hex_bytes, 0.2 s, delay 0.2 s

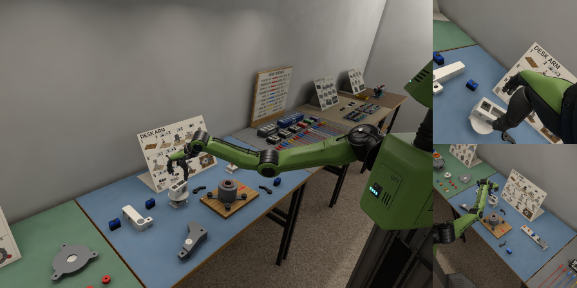R -127 666 967, 1 100 1, -82 0 57, 69, tips 15 5 125, 24 88 126, 6 88 125, -10 41 66. Base. Camera 826, 3 46 89, 100 -6 0

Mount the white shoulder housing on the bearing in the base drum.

8067EF95780082E7FC63A80285D80E7FF7EF8108007EA800800800800800800800
